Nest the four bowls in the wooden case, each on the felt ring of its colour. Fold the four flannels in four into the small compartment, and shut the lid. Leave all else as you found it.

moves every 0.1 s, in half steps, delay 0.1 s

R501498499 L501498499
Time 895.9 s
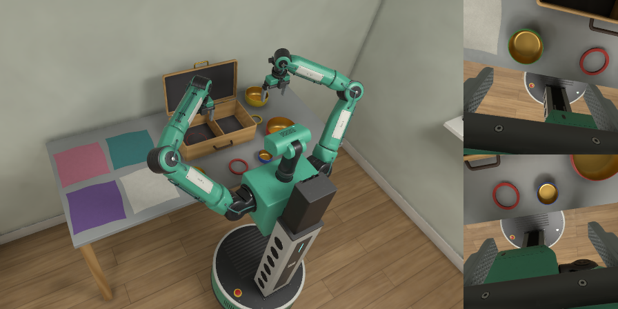C548 R577762583500600499587500550110e665738576 L491781545500600499587500550110e462749461

R500502497
R499510493500500500495
R496522490
R493534487500500500492
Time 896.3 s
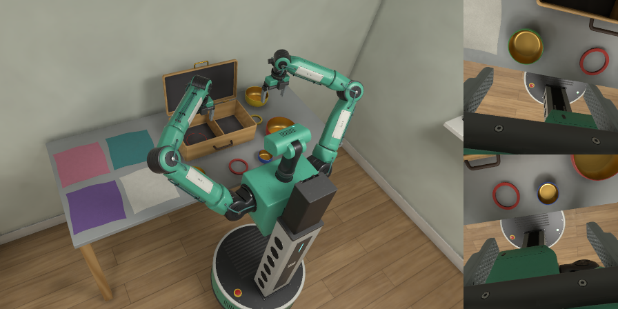C548 R577765582501600499587500550105e665738577 L491781546500600499587500550110e462749461

R489548483e500504506
R484562477501500501492e500504506
R481574471
R481580471500500500492e487522536
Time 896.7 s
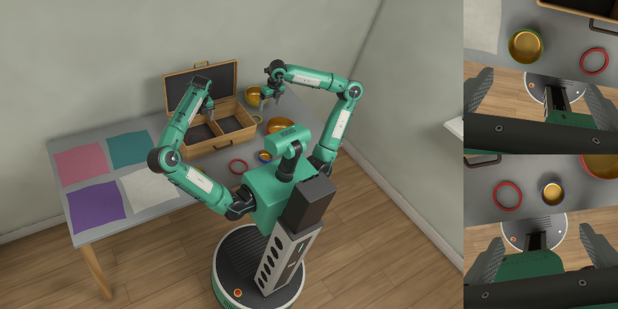C548 R573779577500600500587500550091e665740579 L491781545500600499587500550110e462749461

R479584471e481522539
R479586471499500501493e479512525
R480584469e477504513
R480584469501500501492e471504513
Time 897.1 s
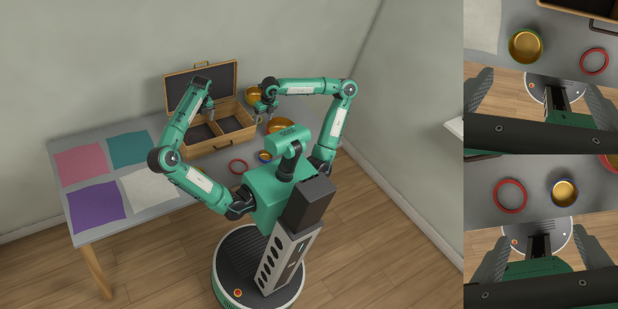C548 R568798571500600499587500549076e660742584 L491781546500600499587500550110e462749461

R480584469e464504514
R480584472499498501493e461504514
R483586475e458504514
R485588478500500500493e454506515
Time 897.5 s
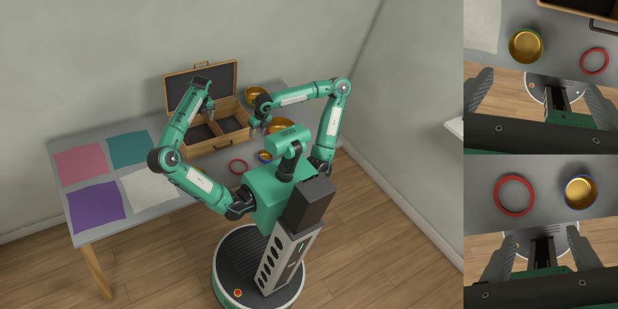C548 R563817565500600500587500550061e652743587 L491781546500600499587500550110e462749461

R487588482e453510516
R489590485499500501495e454512518
R493586490e455514519
R496580496501500501496e457514518
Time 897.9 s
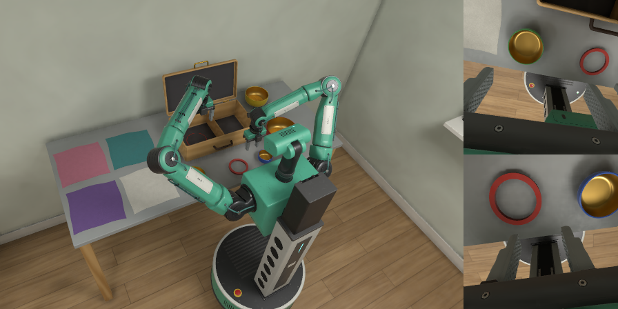C548 R560837562500600500587500550049e641745590 L491781546500600499587500550110e462749461

R499568499e463514515
R500554500e470514511
R503540500499500501500e478510509
R503524500e486508508
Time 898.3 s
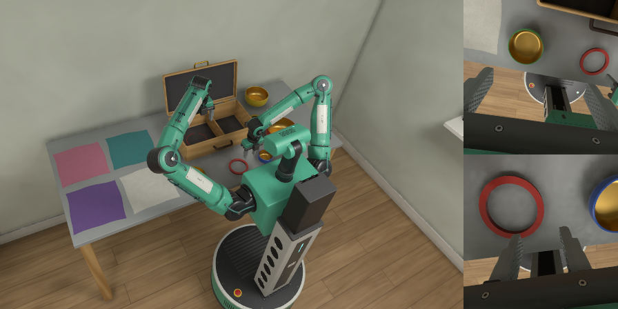C548 R560849562500600500587500550045e635747592 L491781545500600499587500550110e462749461

R503512500500500500500e491506505
hold
hold
hold
hold
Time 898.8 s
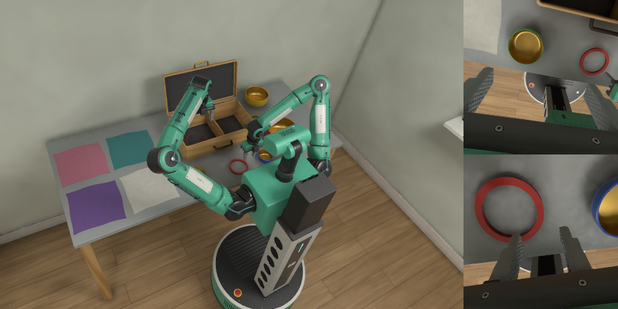C548 R560852562500600500587500550045e633748593 L491781545500600499587500550110e462749461

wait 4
R503502500
R501506501500500500497
R498514504
R498524507
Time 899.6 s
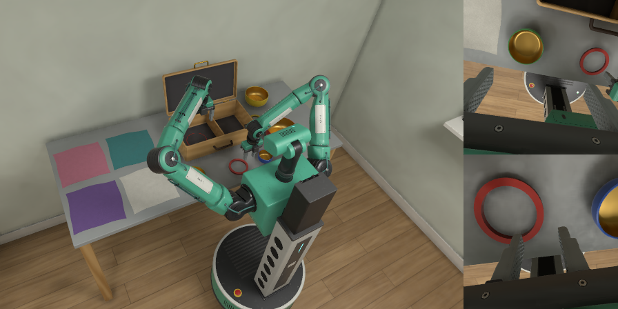C548 R560854563500600500587500550042e632749594 L491781545500600499587500550110e462749461

R497534508
R497540508500500500496
R498542507e473514509
R500544506e473512506
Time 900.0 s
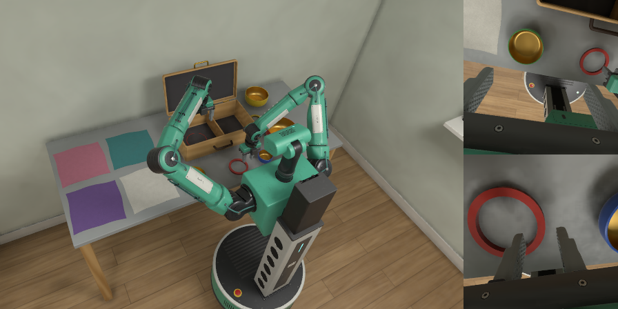C548 R559861565500600500587500550038e629751596 L491781546500600499587500550110e462749461

R500538503e473512506
R501528499
R501518499
R501512499500500500497
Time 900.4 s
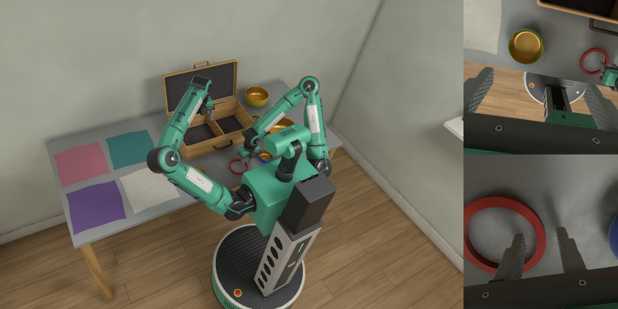C548 R559869565500600500587500550038e622754597 L491781545500600499587500550110e462749461

R501504499500500500497
hold
hold
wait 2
R503498500501500501495
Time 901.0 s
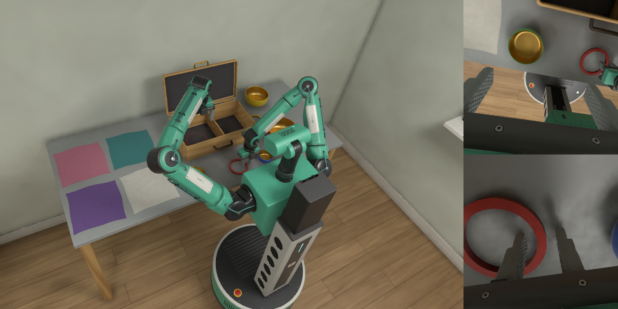C548 R559870565500600500587500550035e622754597 L491781545500600499587500550110e462749461

hold
R501500499500500500495
R501500499
R501498499499500501495
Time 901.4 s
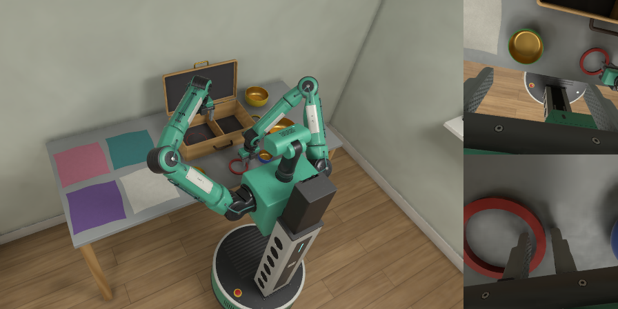C548 R559870565500600500587500550025e622754597 L491781545500600499587500550110e462749461

hold
R503500500500500500495
hold
R501498499500500500495
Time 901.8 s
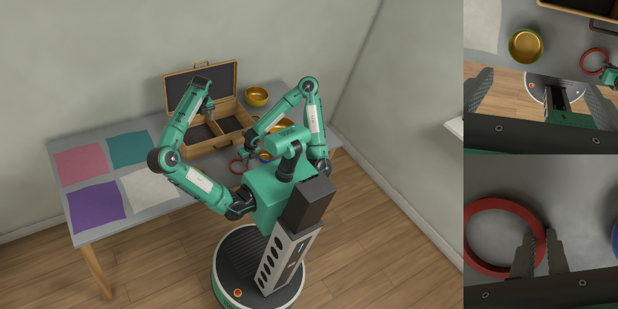C548 R559870565500600500587500550015e622754597 L491781545500600499587500550110e462749461

hold
R501498499500500500497
hold
hold
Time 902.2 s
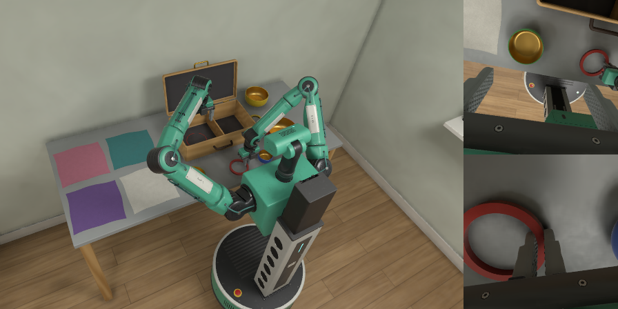C548 R559870565500600500587500550009e622754597 L491781545500600499587500550110e462749461

hold
R503492500
R503482500
R501468499
R500456500
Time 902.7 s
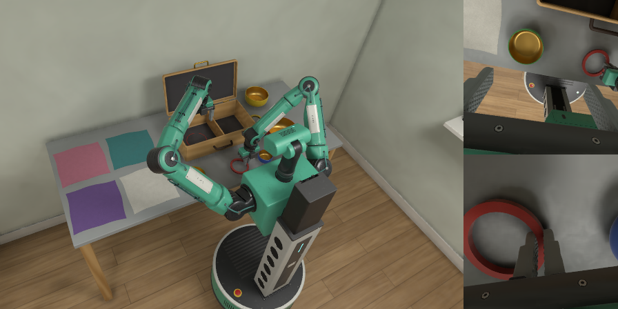C548 R559868565500600500587500550008e623754597 L491781545500600499587500550110e462749461

R501440501e536480489
R501426501
R499414501
R496410504500500500497e540482485
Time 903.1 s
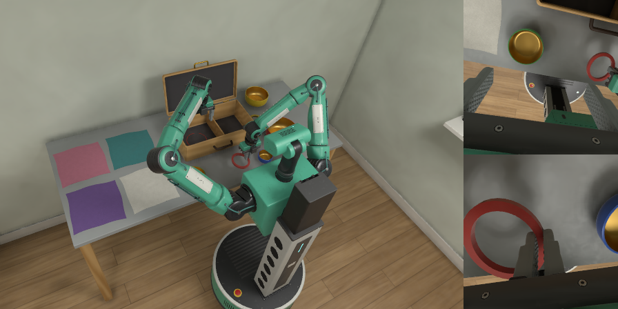C548 R558856566500600500587500550008e631750595 L491781545500600499587500550110e462749461

R487410509
R477414516
R461428528
R446442539e473498495
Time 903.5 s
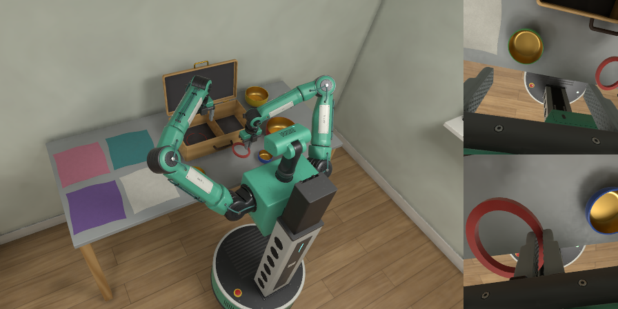C548 R554834569500600499587501550007e638747592 L491781545500600499587500550110e462749461

R436462548
R430476551503500500500
R427490553
R427496553e435520508
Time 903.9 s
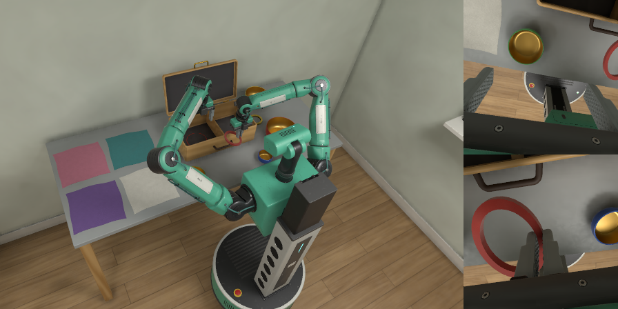C548 R539826579500600500587500550006e627749593 L491781546500600499587500550110e462749461

R427500553e435522506
R426498552501500501505e432528506
R427500553e432532506
R427500553e429534503
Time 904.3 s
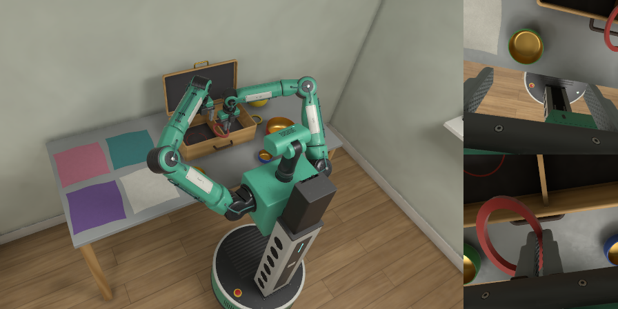C548 R522826591500600500587500550006e612755594 L491781545500600499587500550110e462749461

R425500555e426538500
R427502553e425542498
R430516551e427550497
R439534545e431556498
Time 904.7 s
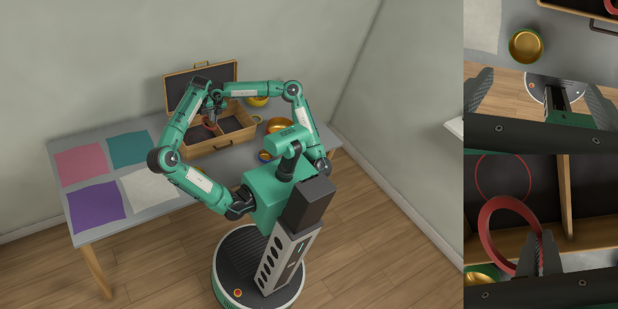C548 R506827603501600500586500550006e597764594 L491781545500600499587500550110e462749461

R457558534e447554505
R477578519e467548511
R493582507e481542515
R500576503e488536514
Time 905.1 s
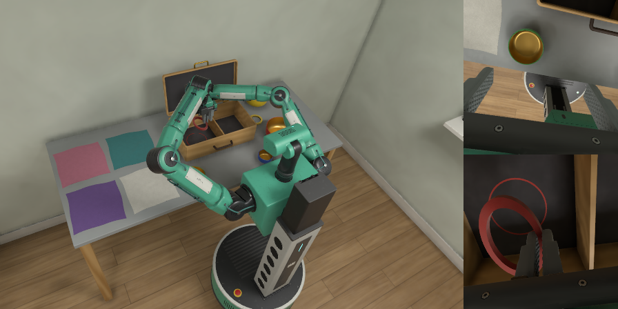C548 R497842610500600500586499550006e589774595 L491781545500600499587500550110e462749461

R503564500499500501500e491528511
R503550497e493524510
R503532497
R503518500
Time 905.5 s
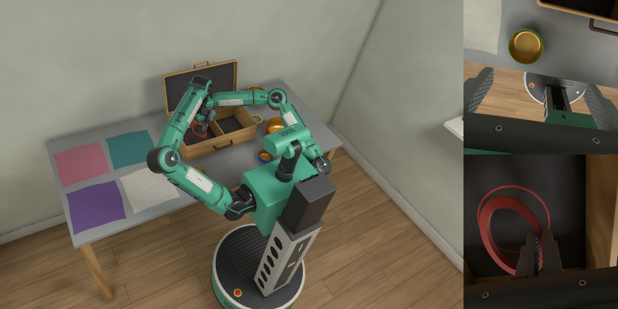C548 R497855610500600500586500550006e588778597 L491781545500600499587500550110e462749461

R503506500
hold
hold
hold
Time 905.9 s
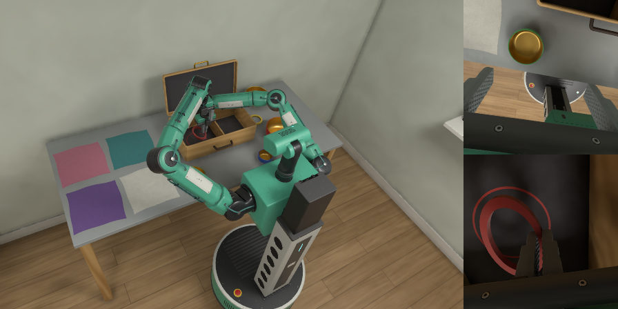C548 R497857610500600500586500550006e588779598 L491781545500600499587500550110e462749461

hold
R501502499
R501506499
R503514500
R504520499
R504526499
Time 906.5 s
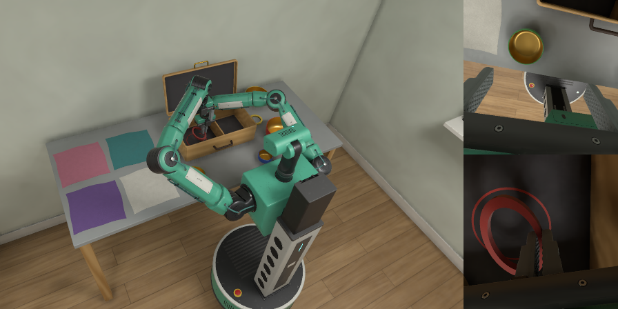C548 R497859610500600500586500550006e587780598 L491781545500600499587500550110e462749461

R504530499
R503528500
R503524500
R504516499
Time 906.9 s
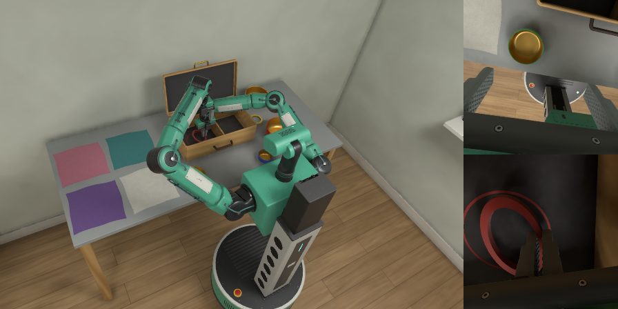C548 R498865610500600500586500550006e587783599 L491781545500600499587500550110e462749461

R504508499
R503502500
hold
hold
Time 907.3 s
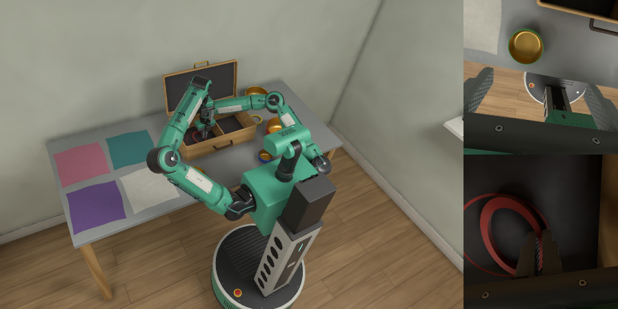C548 R498868610500600500586500550005e587784600 L491781545500600499587500550110e462749461

hold
R503498497500502500529
hold
hold
hold
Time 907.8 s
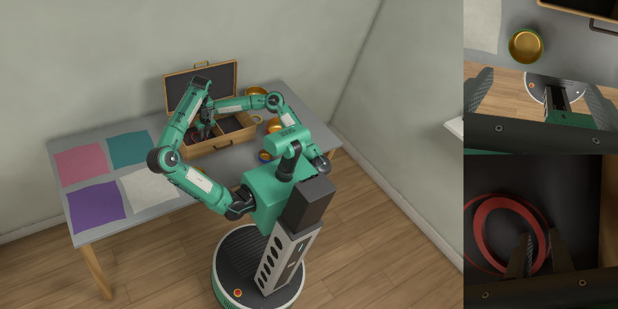C548 R498868610500600500587500550033e586784600 L491781545500600499587500550110e462749461

hold
hold
R503490500
R503480500
R503468500
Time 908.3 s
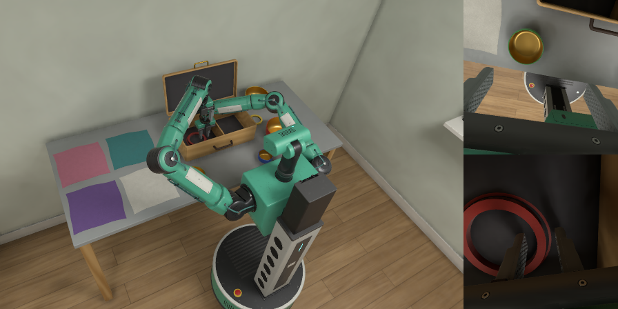C548 R498866610500600500587500550034e587783600 L491781545500600499587500550110e462749461

R503454500
R504438499e503474489
R504426499e505468485
R504416499e506468486
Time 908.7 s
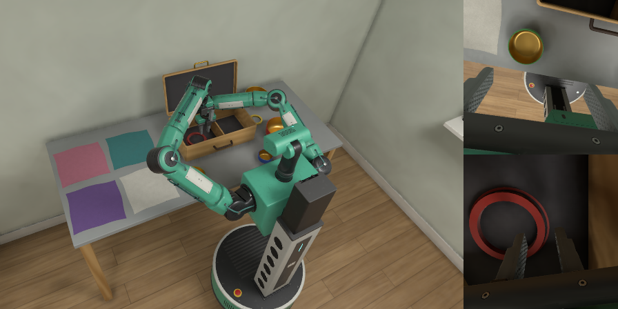C548 R498854610500600500587500549034e589777597 L491781545500600499587500550110e462749461

R508410500e508468488
R520410501500502500500
R534416501500504500500
R557432502500510500500
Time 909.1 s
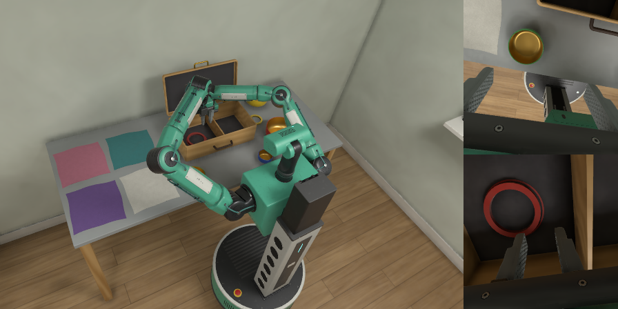C548 R500837610500600500587500549034e592771596 L490781545500600499587500550110e462749461

R575452502500514500500 L504498499
R588474504500516500500e579460512
R593488504500516500500e583466511
R595496503500516500500e584474512
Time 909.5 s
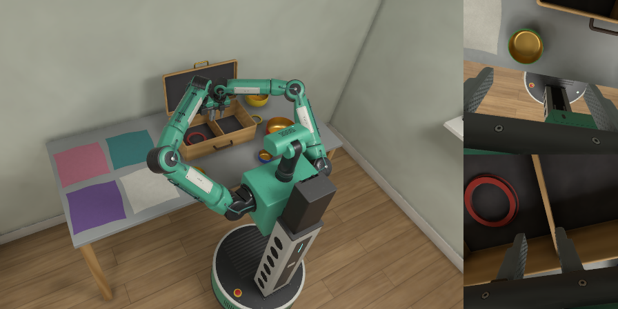C548 R519828611500600500593500538034e612759598 L491781545500600499587500550110e462749461

R593498504500518500503e583480511
R593498504499518499500e582484506
R596500504499516499500e582488504
R596498504500516500500e585488501
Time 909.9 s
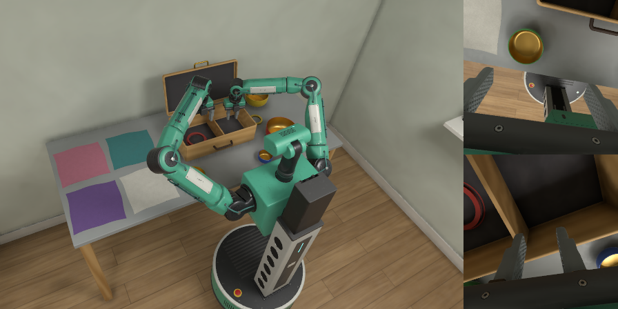C548 R540828612500600500597500525037e631755599 L491781545500600499587500550110e462749461

R593498504500518500500e584492499
R592498503500518500500e581496496
R593498504499516499500e586512505
R593498504499516499500e592528511
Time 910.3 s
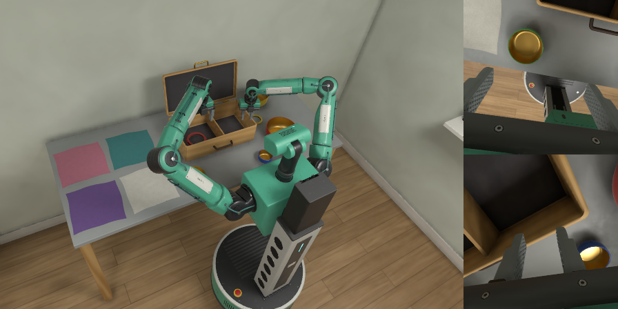C548 R560828613499600500599501512037e651754599 L491781545500600499587500550110e462749461

R595500506500518500500e590530504
R593498504501518499500e592538505
R592496503501516499500
R592498505500516500500e588548498
